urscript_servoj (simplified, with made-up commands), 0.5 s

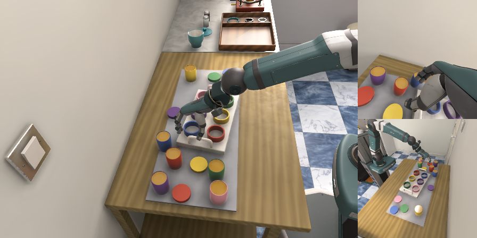R joints -14 15 98 27 29, 632 173 153, 4 31 -95, 99 -15 0, 57, tips 15 14 125, 21 84 126, 4 87 125. Torso joints 489. Base. Camera 400 683 806, 32 -62 -72, -92 -37 -10
servoj([-0.2453, 0.2557, 1.7180, 0.4644, 0.4976])
rq_move(105)
set_thumb([0.015, 0.014, 0.125])
set_index([0.021, 0.084, 0.126])
set_middle([0.004, 0.087, 0.125])
set_torso([0.489])
set_base([0.000, 0.000, 0.0000])

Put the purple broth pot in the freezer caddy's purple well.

servoj([-0.3809, 0.4516, 1.5889, 0.2923, 0.7755])
rq_move(70)
set_thumb([0.015, 0.004, 0.125])
set_index([0.021, 0.089, 0.126])
set_middle([0.004, 0.089, 0.125])
set_base([0.000, 0.000, 0.0003])
